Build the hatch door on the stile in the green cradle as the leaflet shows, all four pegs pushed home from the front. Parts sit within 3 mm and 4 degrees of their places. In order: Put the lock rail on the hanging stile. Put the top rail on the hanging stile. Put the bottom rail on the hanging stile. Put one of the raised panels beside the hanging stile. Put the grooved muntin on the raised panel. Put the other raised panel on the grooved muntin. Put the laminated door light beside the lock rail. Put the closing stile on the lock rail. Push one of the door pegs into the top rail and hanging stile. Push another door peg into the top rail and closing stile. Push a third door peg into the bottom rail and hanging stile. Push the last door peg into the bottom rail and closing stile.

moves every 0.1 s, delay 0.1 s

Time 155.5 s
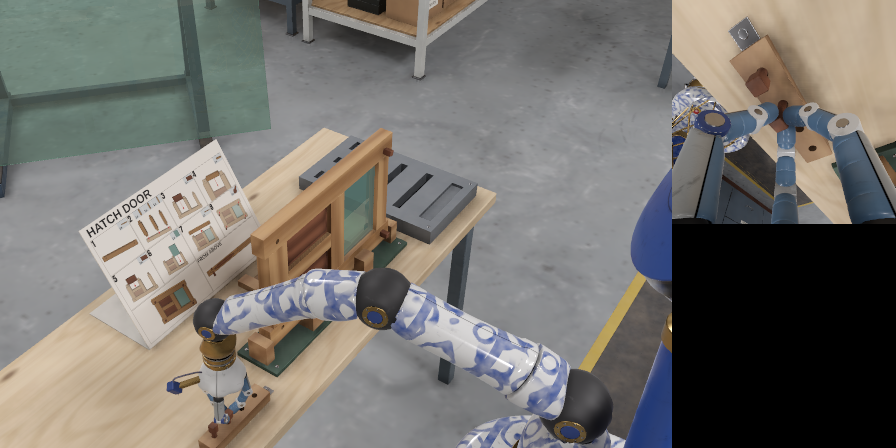C539 R445821495500600499509501600008t500485645i507504644m490508645e518725475

R502481501m508488493
R506470502500500501500
R511464505502500503500
R525469512506500509500
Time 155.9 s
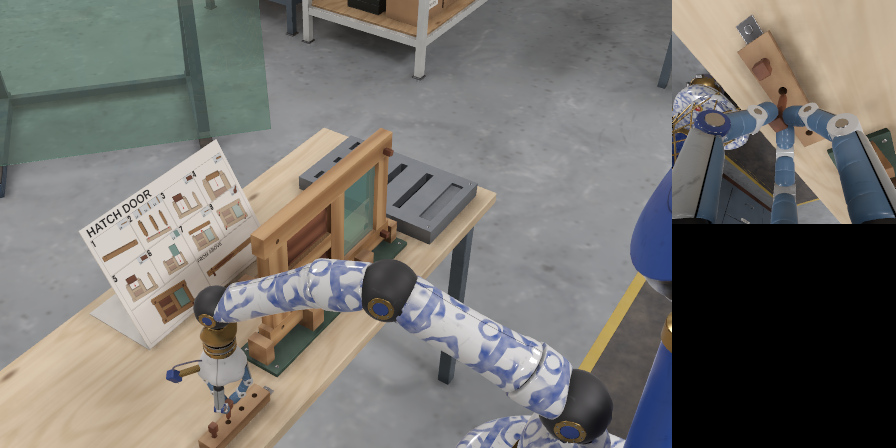C539 R447810496498600501509500600008t500485646i507504644m490507645e522717474

R540480519510500515500t500511495m509487493
R550488523513500518500t500512494i494498497m510486491
R551494524514500519500t500513493i492497496m512485490
R547500524515500520500t500515493i491496495m514484489
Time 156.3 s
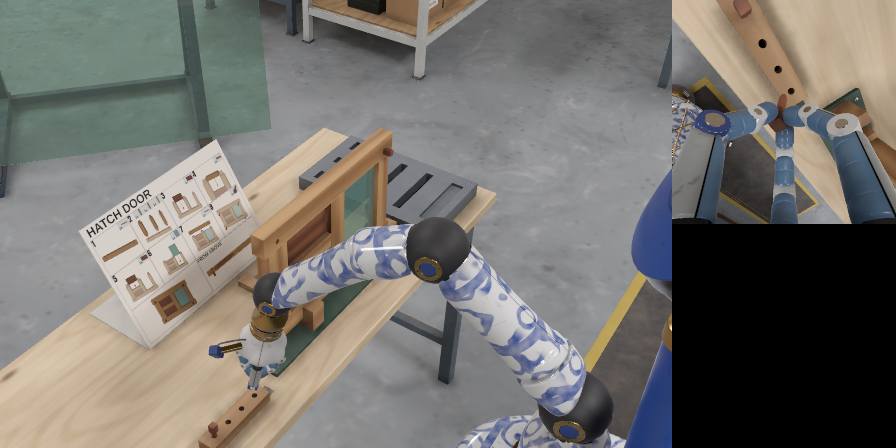C539 R464804506473594518511485598007t500485646i506504644m489507645e540693470

R541505524516501522500t500515492
R534509522516501522500i492496495m514484488
R527512521516500522500
R522514522517500523500i493496496m514483488e471520492
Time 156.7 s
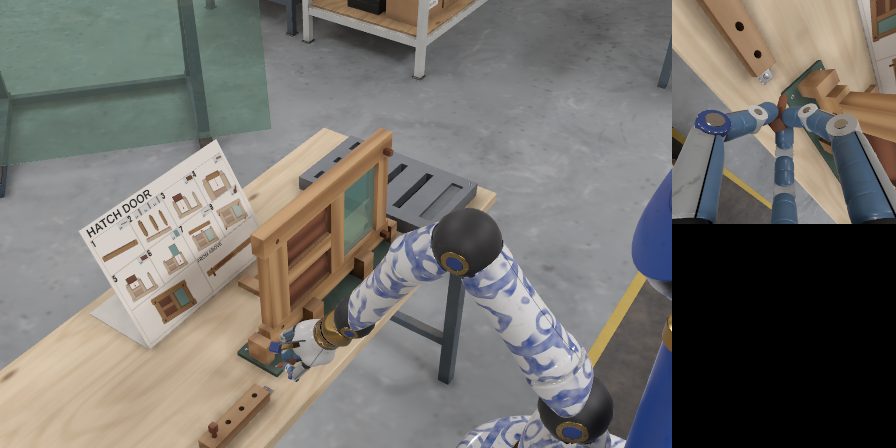C539 R478806516445575537520468593007t500485646i506503644m489507645e543690464

R519516523517500523500e461533503
R516518522518500523500
R514519522518501523500i494497496m513483488
R513520522518501523500
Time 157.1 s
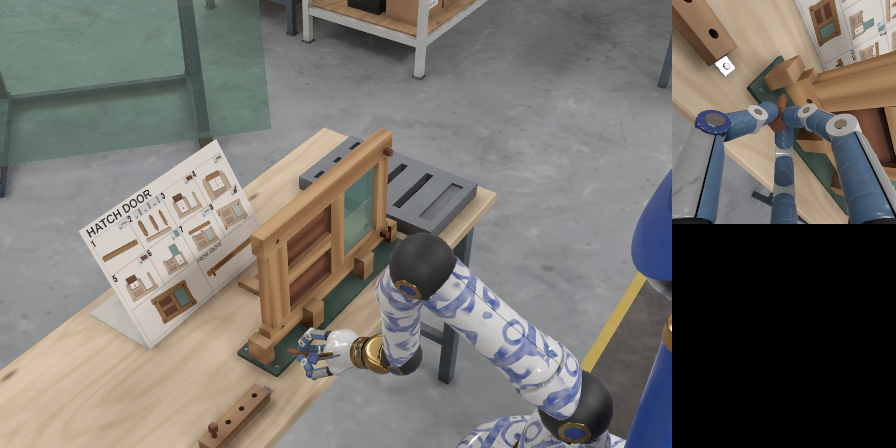C539 R484811526426542552533456583007t500485646i506503644m489506645e526708470

R512521522517500523500i495497497
R509520522516500522500
R504518522514500520500e488567526
R498513518509500513500t499515492i496498498e495543515
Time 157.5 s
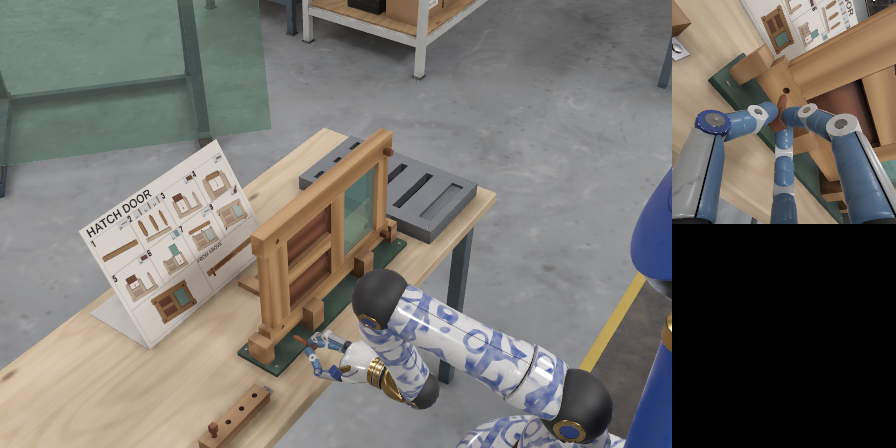C539 R487817536419506558548451573007t500485646i506503644m489506645e516738483

R493508512504500506500e498518505
R494503506
hold
R501502501
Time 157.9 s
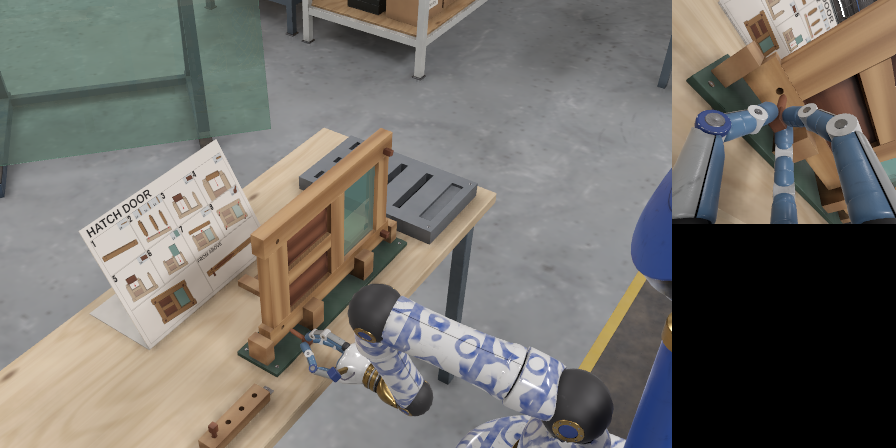C539 R485819539419499558551451571007t500485646i506504644m489506645e516743485

Rt499515492i497498499m513482488
hold
hold
hold
R501502500
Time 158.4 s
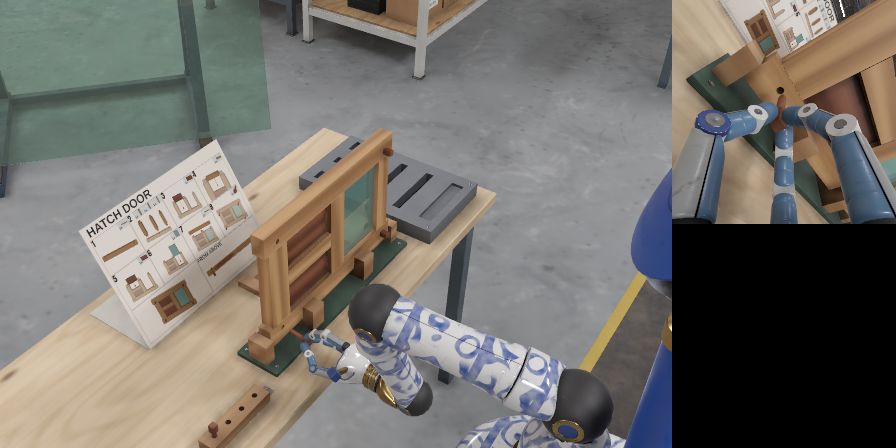C539 R485819539419500558551451571007t500485646i506504644m489506645e516743485

hold
hold
Rt499515491
hold
R499500502499499499500
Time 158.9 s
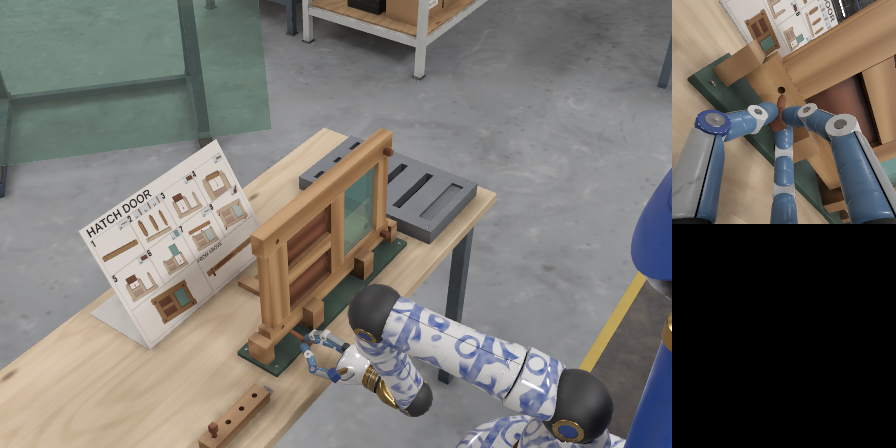C539 R485819539419500558551451571007t500485645i506504644m489506645e516743485

R495498506497498495500
R493497508496498494500t499516492i498498499m514483488
R494497506497499496500t499516492
R494499505498499498500
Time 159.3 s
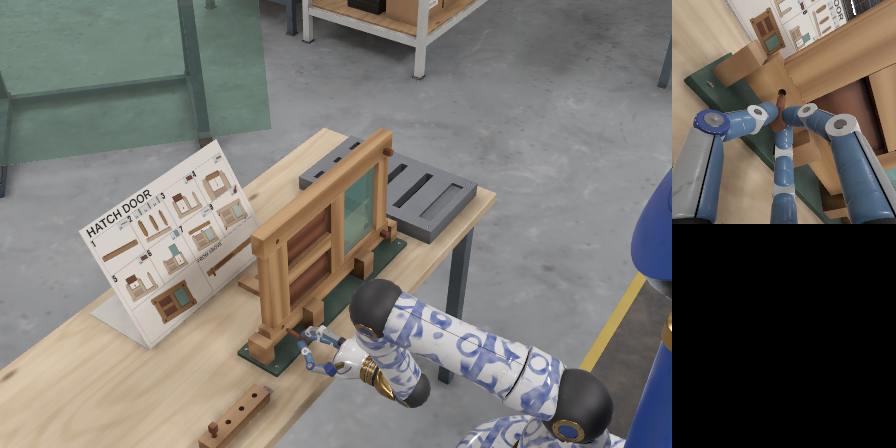C539 R482818541417507556546451574007t500485645i506503644m489506645e517738484

R495500505
R495500506t499516491
R493500506t499516491
R492501506t499516491
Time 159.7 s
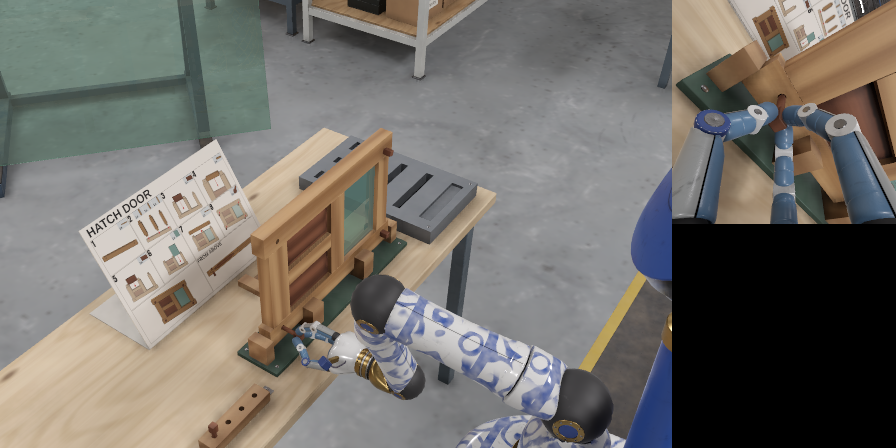C539 R479818543417508555545451575007t500485645i506503645m489506645e517738485

R492501506t499516492
R493500506t499516492
R493500506t499516492
R494500506t499516491
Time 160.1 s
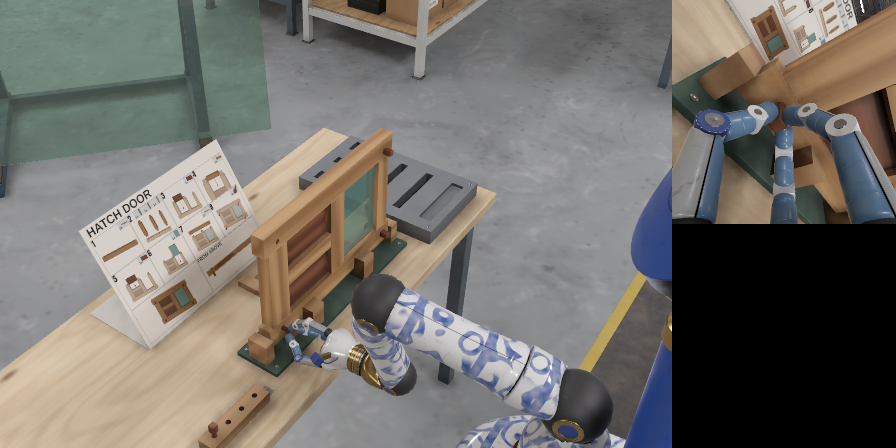C539 R476818546417508555545451575007t500485646i506503645m489506645e517738485

R495501505t499516491
R497500503t499516491
R499501502t499516491
Rt499515492
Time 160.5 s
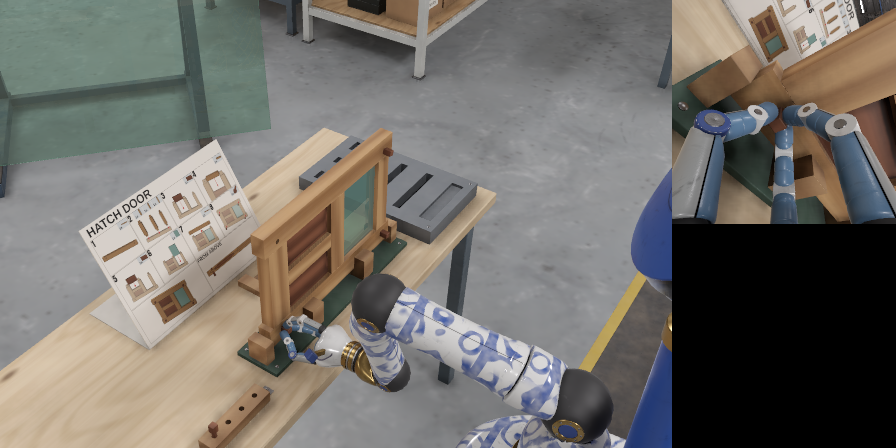C539 R473818547417508555545451575007t500485645i507503645m489506645e517738485

Rt499515492
Rt499515492
R501501500t499515492
Rt499515492
Rt499515492
Rt499515492
Rt499509495i498499499m510491493
R501500501t500502499i499500500m502498499
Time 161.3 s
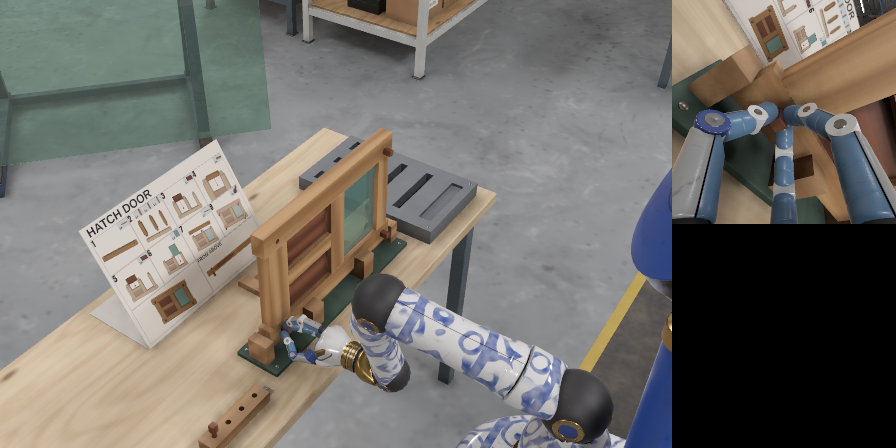C539 R473818547417508555545451575007t500485645i507503645m489506645e517738485

Rt500499500i501500500m499500500
Rt500499500i501501500m498500500
Rt500498500i502501500m498500500
Rt500498500i503502500m498501500
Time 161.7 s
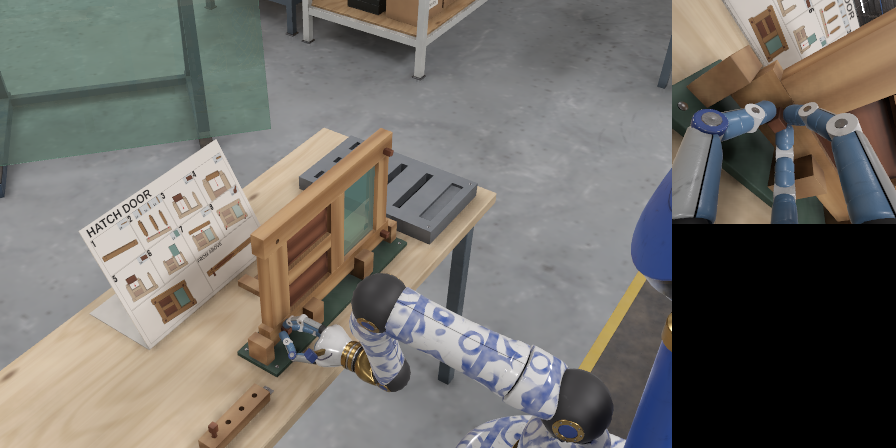C539 R473818547417508555545451575011t500482646i508504645m487508646e517738485

Rt500497500i504502500m497501500
hold
Ri507504501m497501500
Ri506504501m497501500
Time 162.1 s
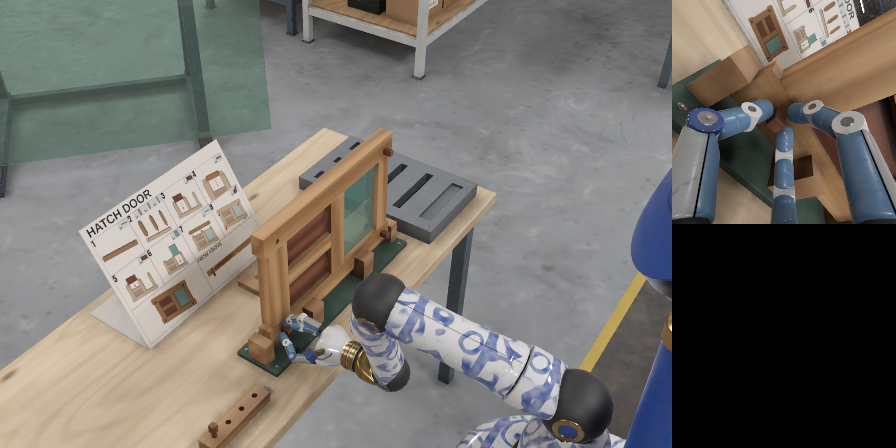C539 R473818547417508555545451575019t500480646i512506645m484509646e517738485

Rt500500501i505504502m498501501
Ri503502501
Rm499501501
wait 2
R508501496
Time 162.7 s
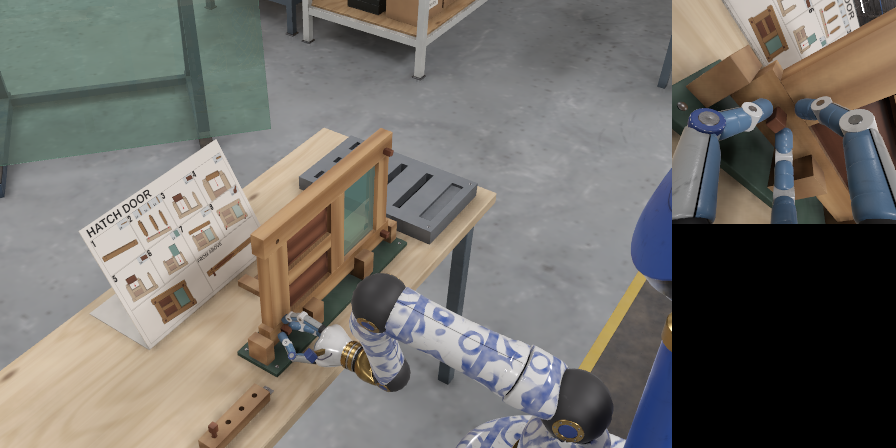C539 R473818547417508555545451575025t500480647i517510646m482510647e517738485

R515500489500500499500t500498500i502501500m498501500
R521497480497500496500
R521494474494500492500t500498500i502501500
R513489472490500486500
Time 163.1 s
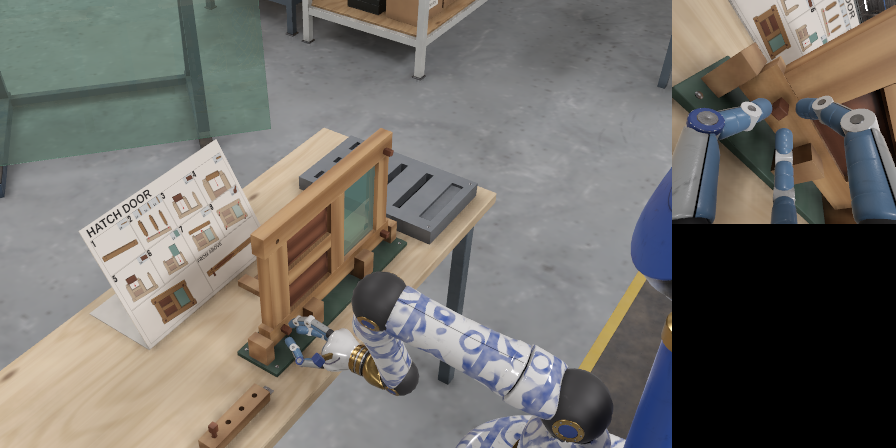C539 R480818541418514555543451576028t500478647i519511646m481511647e518731482

R502485473487500481500
R497483473485501479500e527430462
R495484473484501478500e534434463
R494484473484500477500e540442470
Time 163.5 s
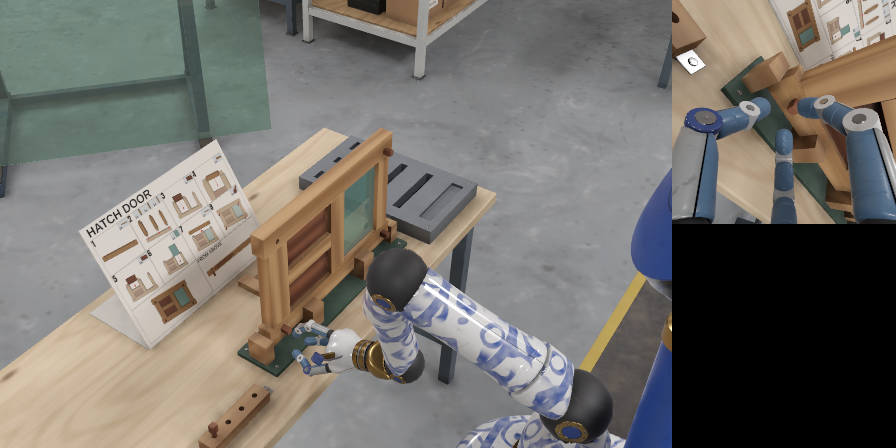C539 R481812529426544550531456585029t500477647i520511647m480511647e528705469

R492485474483500477500e542451478
R487487473483500477500
R482489471484500477500
R476491471485500477500
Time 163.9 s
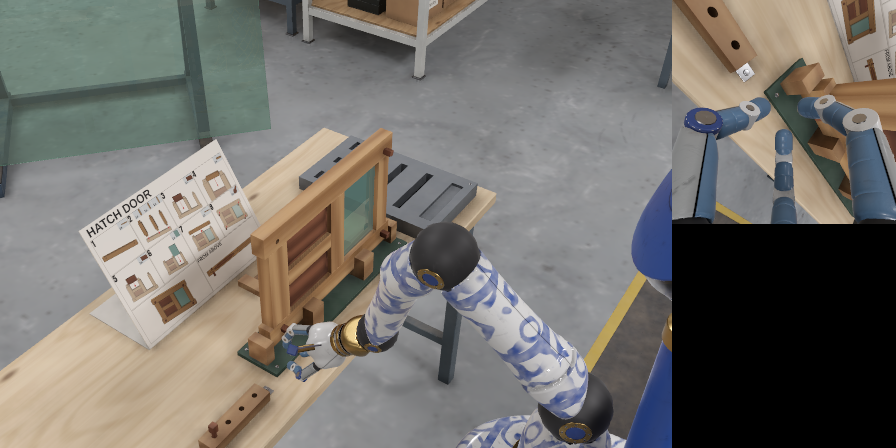C539 R476808517445576536518469593029t500477647i520511647m480511647e542691464

R469493471485501478500
R462496470486500480500
R458501468486500481500
R456505469487500483500
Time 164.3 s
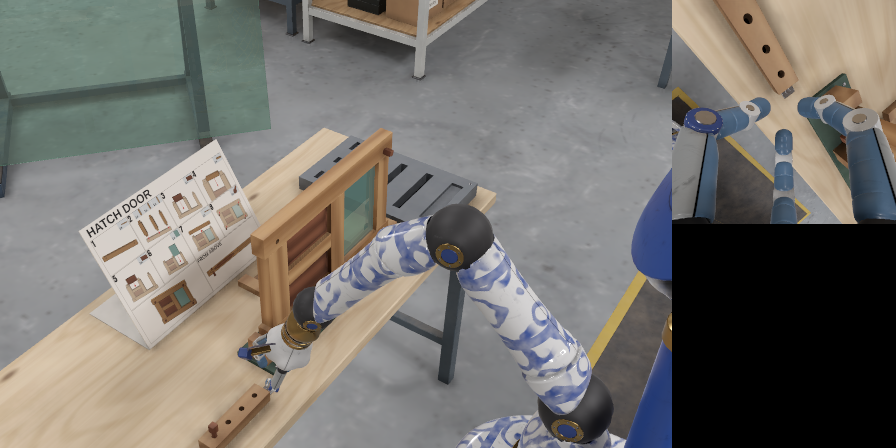C539 R463806503473594519511483598029t500477647i520511647m480511647e539696474

R456507472488500486500
R459508474490500488500
R464508478492500489500
R474506483495500492500
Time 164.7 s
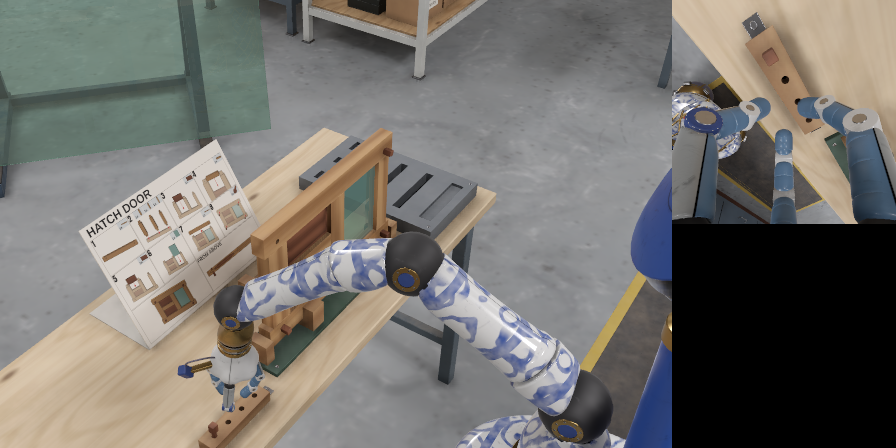C539 R446809491494600503509497600029t500477647i520511647m480511647e522717475

R485504490497500496500
R494501496498500499500
hold
hold
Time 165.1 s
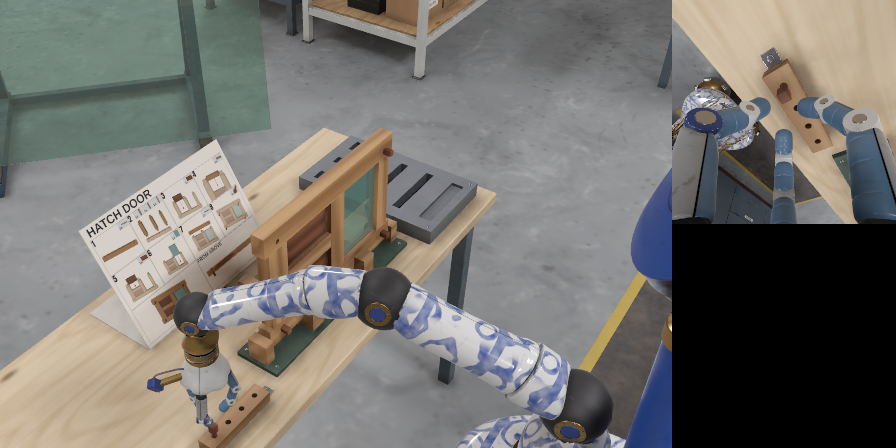C539 R440810487500600499509501600029t500477647i520511647m480511647e517725474

hold
hold
hold
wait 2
R501506500
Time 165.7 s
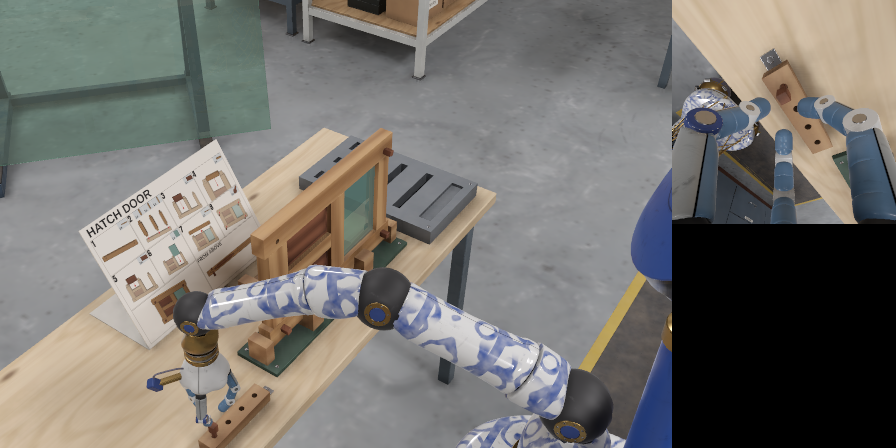C539 R440810487500600499509501600029t500477647i520511647m480511647e517725474

R502512500
R502518501501500500500
R502521501
R501519500
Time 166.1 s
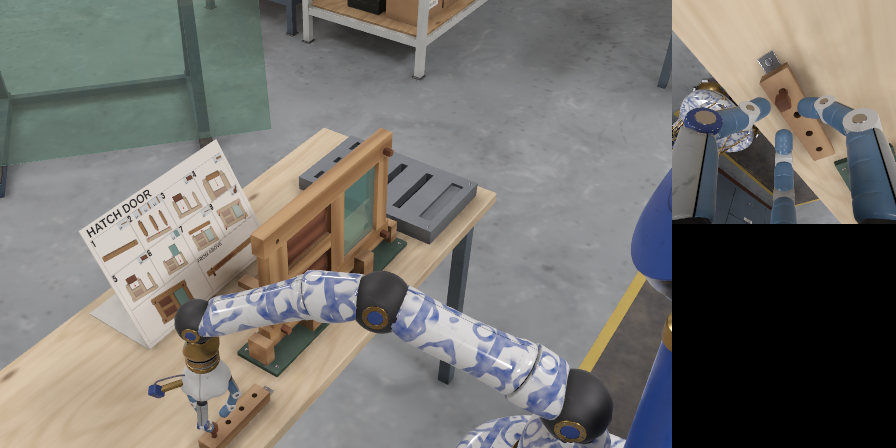C539 R440817487500600500509500600029t500477647i520511647m480511647e516728474

R502514500t500503500i498499500m503498500
R502508500t500506500i496498500m505497500
R501504501i496498500
Rt500506500i496498500m505497500
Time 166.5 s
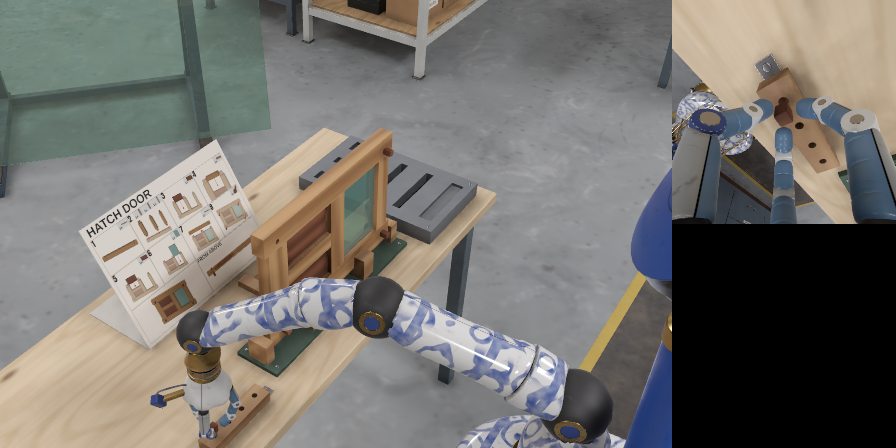C539 R440821487500600500509500600021t500482647i517510647m484509647e516730474

R502501500t500505500i496498500m505497500
R502501500i496497500
Rt500500499i496497500m501500499
R501502500t500502499i499499499m503498498
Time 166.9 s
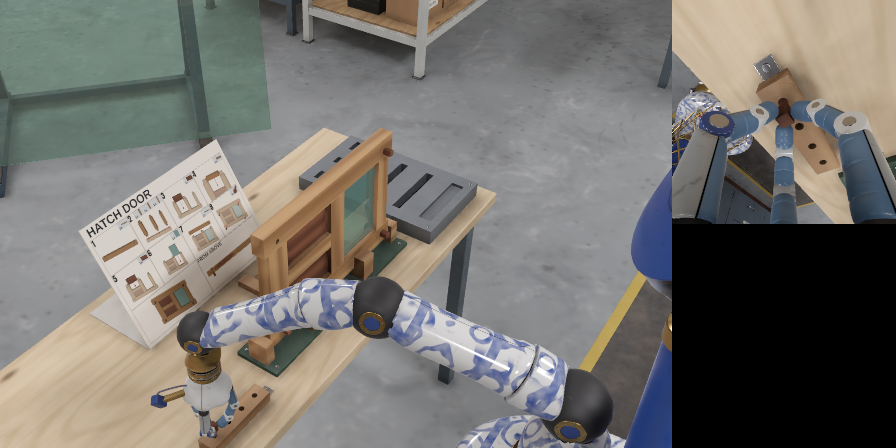C539 R440821487500600500509500600014t500485647i513507647m486508648e516730474

R501502500t500508497i493496496m510494495
Rt500513495i488494493m515490492
Rt500512494i488494493
hold
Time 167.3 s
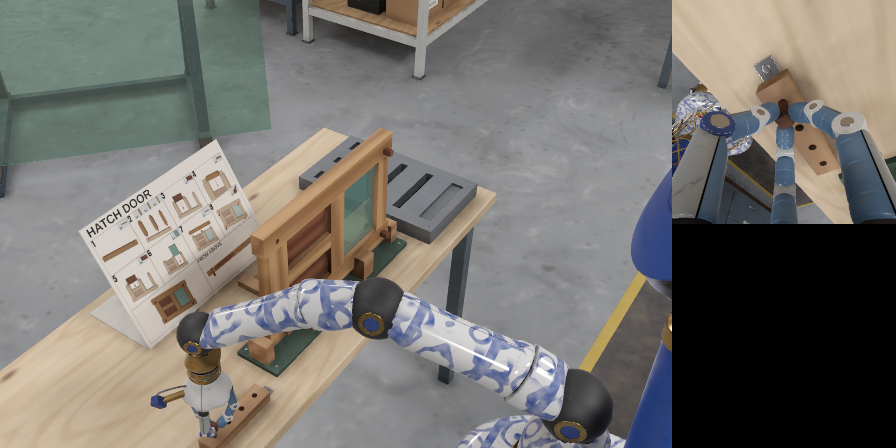C539 R440821487500600500509500600011t500487647i511506646m488508647e515730474

Rm514489492
R501499500i490494494
R502491500
R502481501
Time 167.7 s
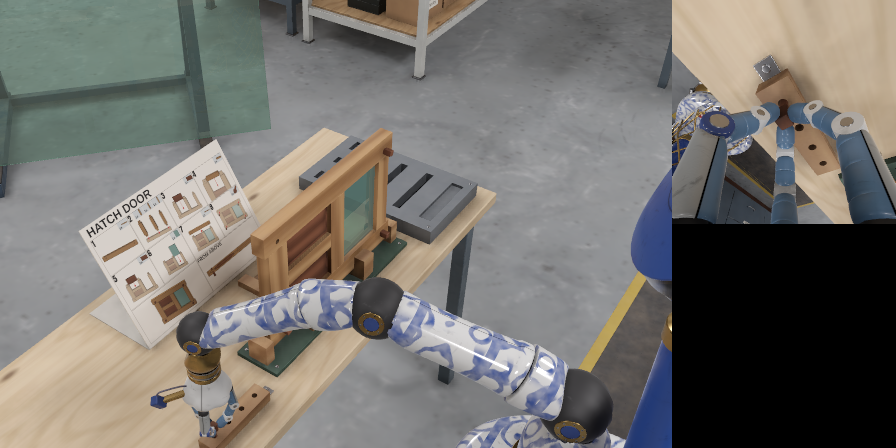C539 R440820487500600500509500600011t500487646i511506645m488508647e516729474

R504470502500500501500
R508463505501500502500m513488491
R521464512504500506500
R533469519507500510500t500512494i489494494m514487491
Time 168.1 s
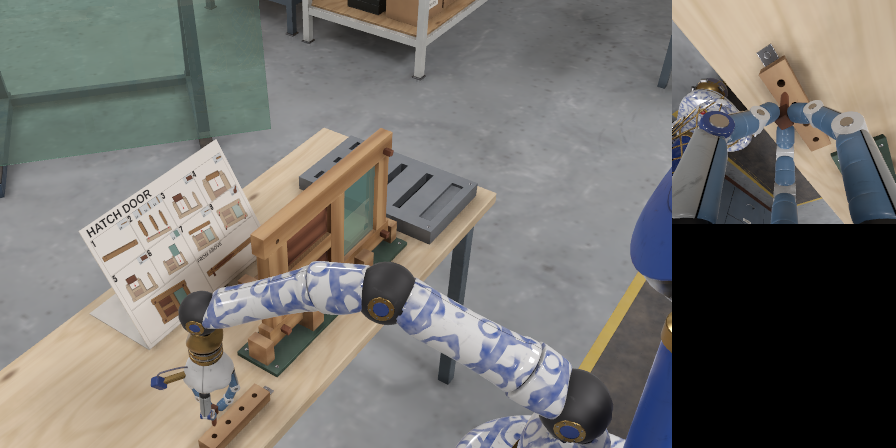C539 R443806490496600502509498600011t500487646i511506645m488508647e522716474

R542474524509500512500
R545477525509500513500t500514493i487494493m515486489
R547479526510500514500t500512494i489495494m513487491
R546479527511501515500t500514493i488494493m515486489
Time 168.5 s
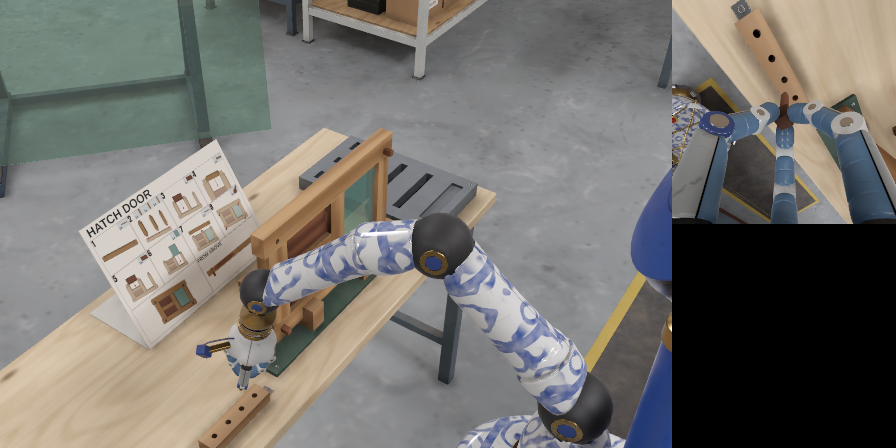C539 R460795501475596516510486598010t500487646i510506645m488508647e543692472

R543477528512501516500t500512494i490495495m514487491
R540477528514500518500
R532479523513500517500t500514493i488493493m515486489
R523483517511500515500t500515492i487492492m517485487
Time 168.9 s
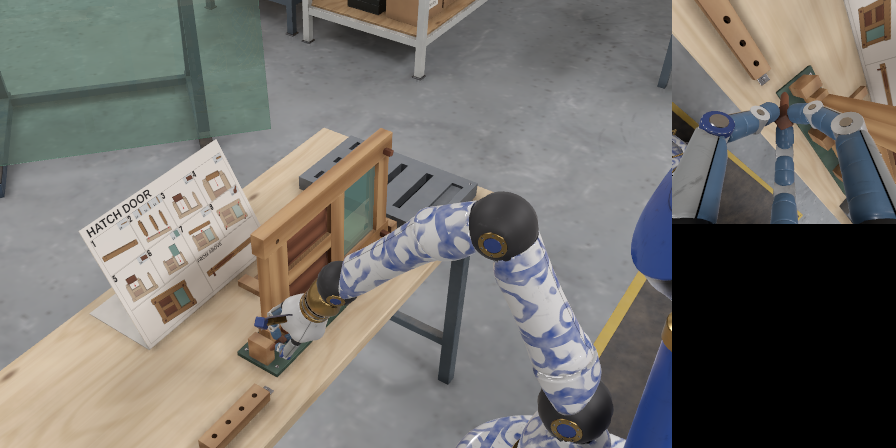C539 R476785513452582533516471594010t500487646i510506645m488508647e559680463

R518485516510500515500i488493493m516485488
R517482518512500518500t500516492i486492492m518484487
R518478522515501521500
R516477524517501522500
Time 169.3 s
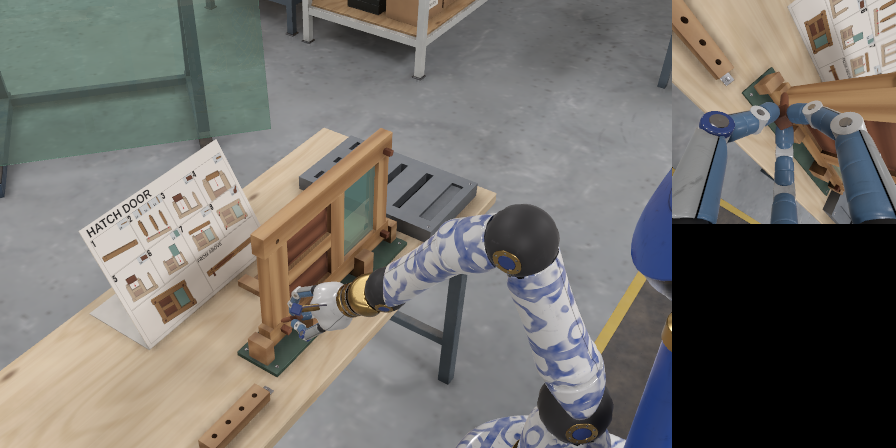C539 R482777520434560545525462589010t500486647i510506645m488507647e561679453

R515478524517501522500
R514479524517501523500
R513479523517501523500
R509481523517501521500
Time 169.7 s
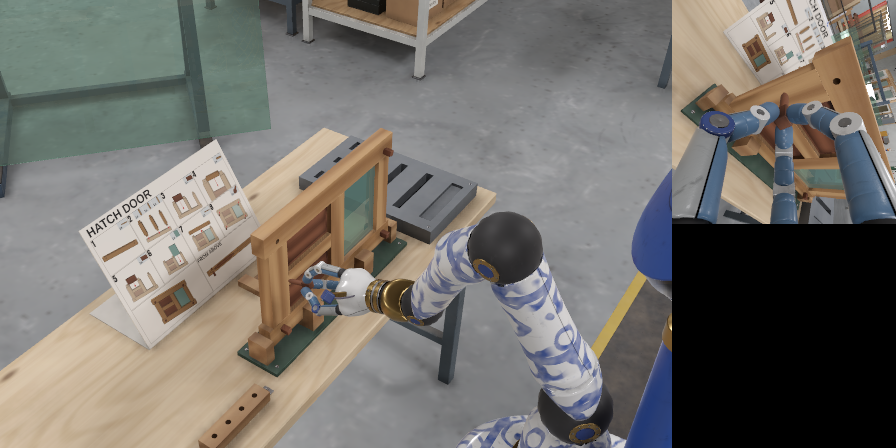C539 R487766530420524555540453579010t500486647i510506645m488507647e552683455

R505483524515501519500
R498490520510500513500
R493497514505500506500
R494500508t500515493i490494494m515485489
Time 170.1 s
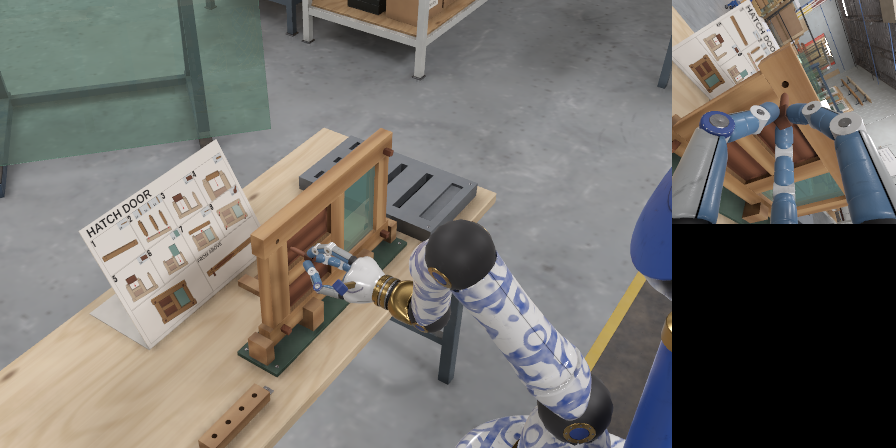C539 R486760538418501557549451572010t500486647i510506645m488507647e541690460

Rt500512494i494496496m512487491
hold
R501501501500500501500t500513493m513487491
hold
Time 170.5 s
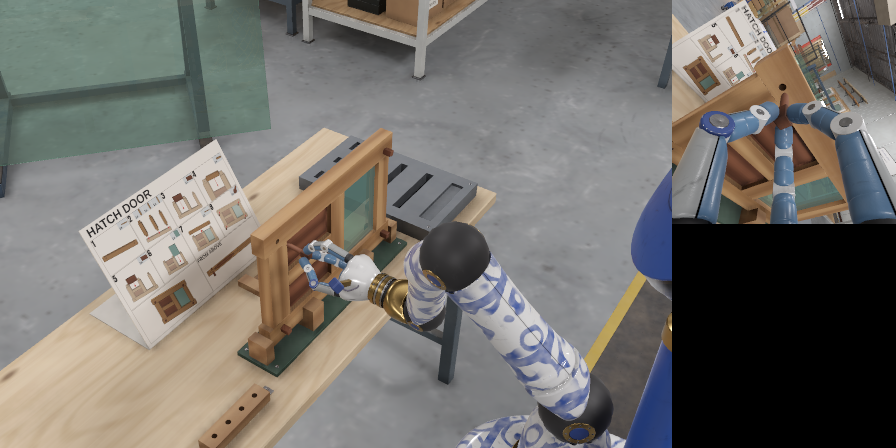C539 R486760538418500557550451571011t500486647i510506645m488507647e540691461

hold
R497501503499500499500
R493501507498500497500
R491501508
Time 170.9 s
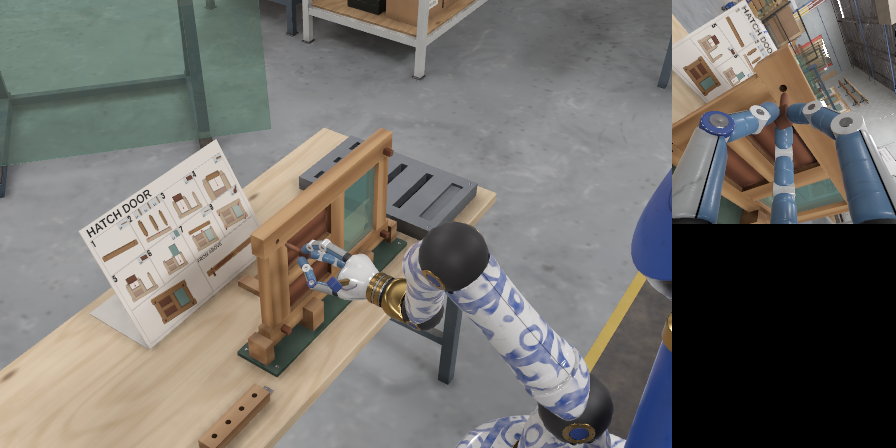C539 R484760540418503557549451572010t500486647i510506645m488507647e540691461

R492501507499500498500t499514493i493495496m514486490
R493501505499500499500i494496497m513487491
R495500505t499514493e498501497
R495500506t499514493
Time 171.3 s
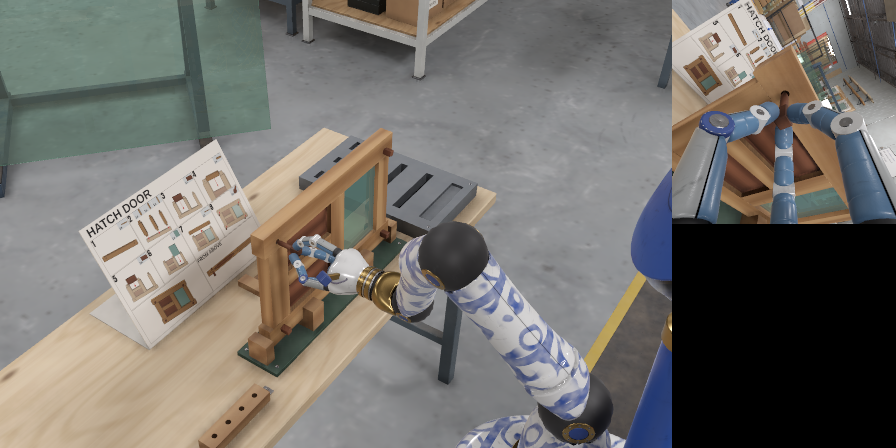C539 R480760542418504557548451572011t500486647i511506645m488507647e539692461

R492500506
R492501507
R492501507
R493501507
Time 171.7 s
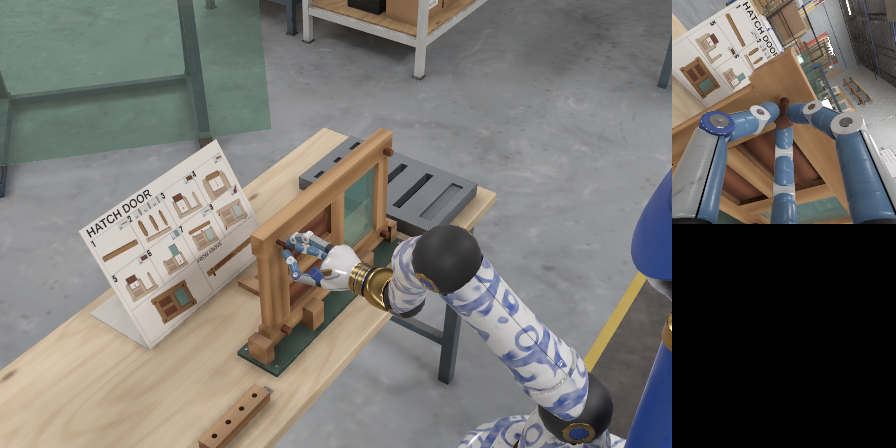C539 R476760545418504557548451572011t500486647i511506645m488507647e537693461

R494500506
R495501505
R496501505i495496497
R498501503
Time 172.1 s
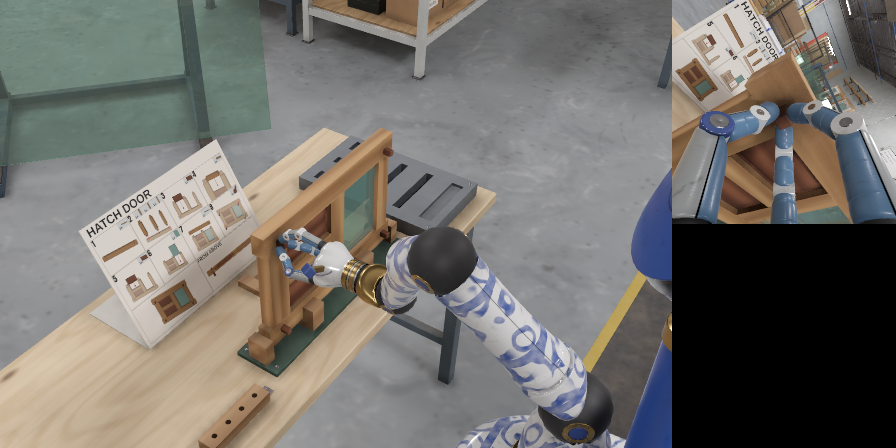C539 R473760547418504557548451572011t500486647i511506645m488507647e536695462

hold
hold
hold
Rt499512494i496497498m512489492
Rt500505498i498499499m505495497
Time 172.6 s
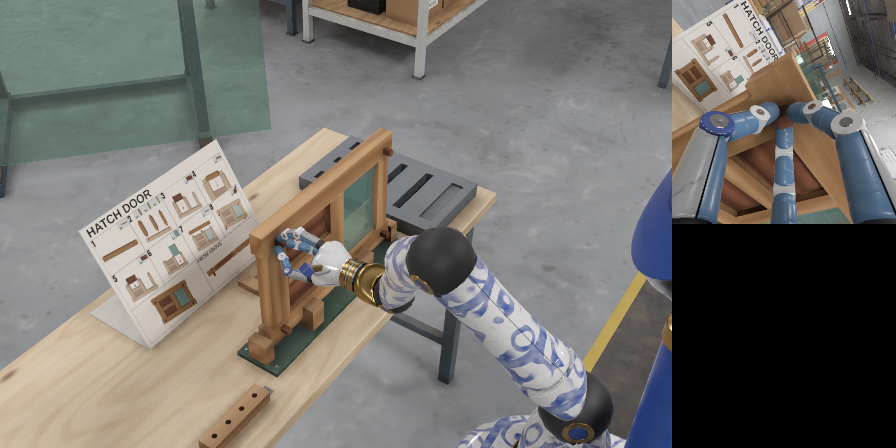C539 R473760547418504557548451572011t500486647i511506645m488507647e536695462

Rt500499500i501500500m499500500
Rt500499500i501500500m499500500
Rt500498500i501501500m498500500
Rt500498500i502501500m498500500
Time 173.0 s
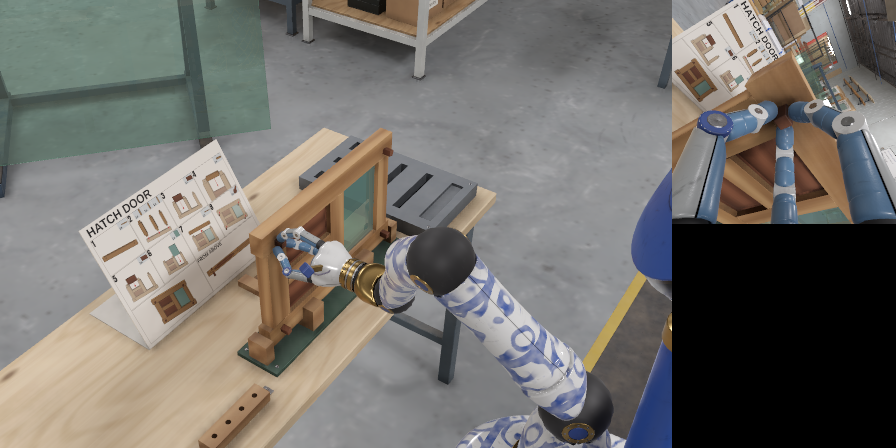C539 R473760547418504557548451572015t500484647i512507646m486509647e536695462

Rt500496500i504503500m496502500
Rt500495499i505503500m496502499
Ri504503501
Rt500499500
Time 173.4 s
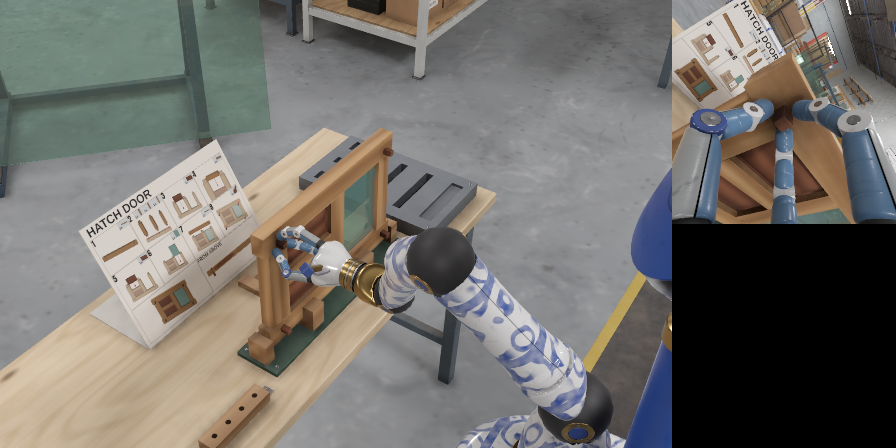C539 R473761547418505557548451572024t500479646i517509646m483510646e536695462

hold
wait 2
R508500496t500498500i502501500m499501500
R515500491t500493500i507504500m494503500
R524500486t500491500i509505500m492505500e512489492
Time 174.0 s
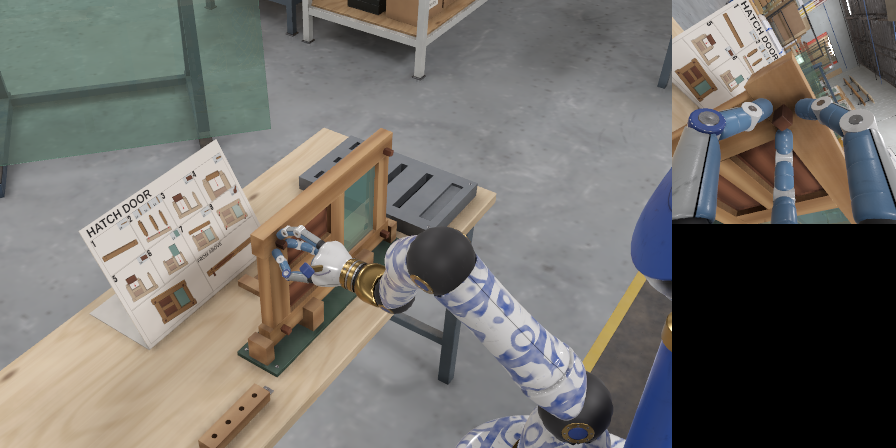C539 R475760546418505557548451572027t500478647i518511647m481511646e538693462

R531497483t500499500i502501500m498501500e517485491
R535487490t500497500i503502500m496502500e528479494
R535476500t500492500i507504500m493504500e538474497
R531472507t500489500i509505500m491505500e541475498
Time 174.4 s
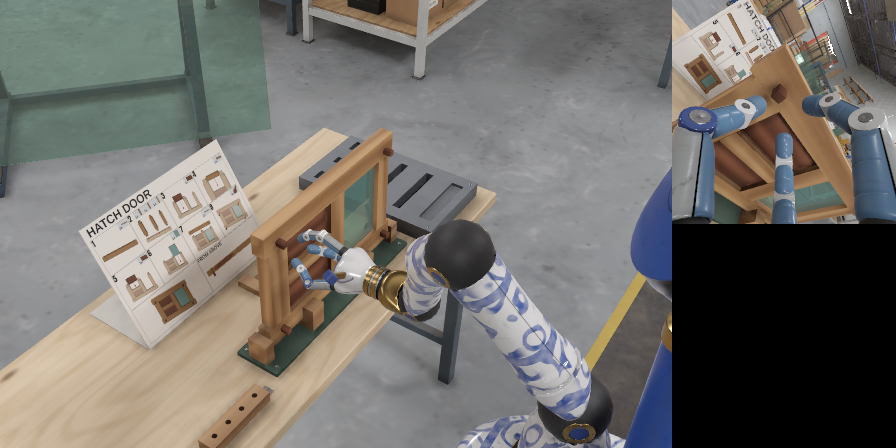C539 R487756541418505558548451572040t500472647i524514647m476514646e548686460

R526474509e539479498
R519481508i504502500e530486497
R512488506
R506495503
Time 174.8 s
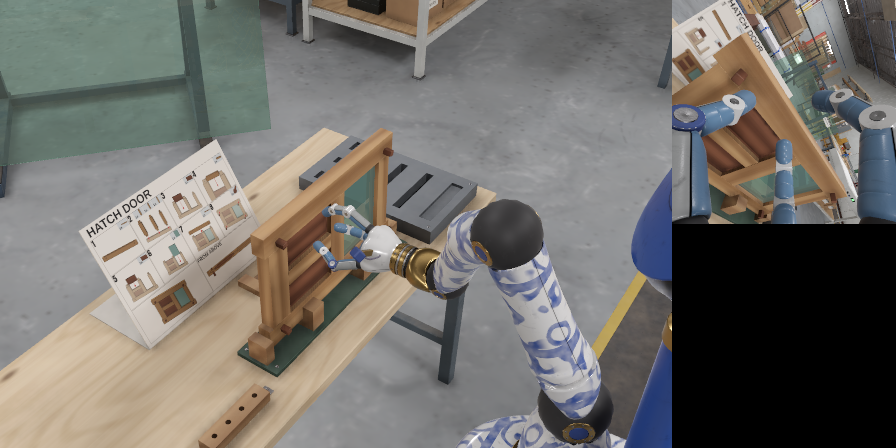C539 R496746544418504557548451572058t500463647i532519647m468519646e559680460

hold
hold
R501501500
hold
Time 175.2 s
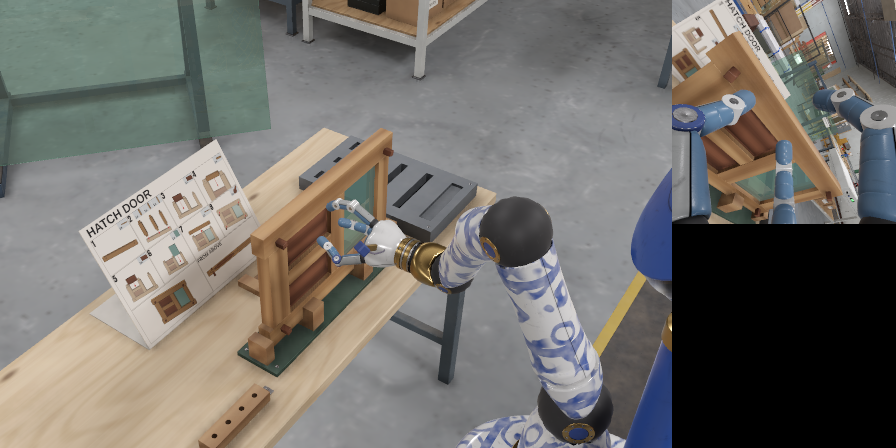C539 R497745544418504557548451572059t500462647i533519647m468519646e560680460

hold
hold
hold
hold
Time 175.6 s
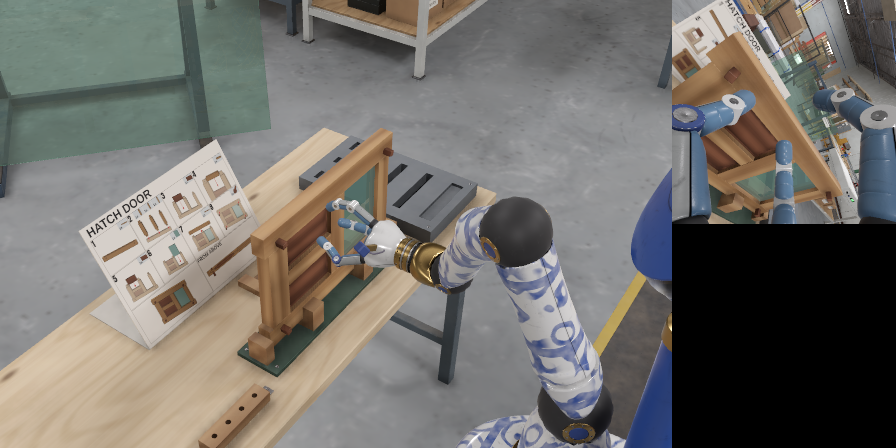C539 R497745544418504557548451572059t500462647i533519647m468519646e560680460

hold
hold
hold
hold
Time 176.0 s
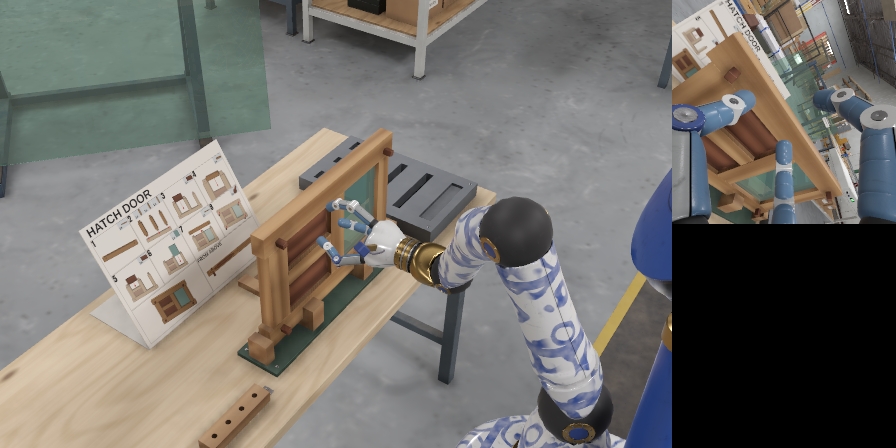C539 R497745544418504557548451572059t500462647i533519647m468519646e560680460

done
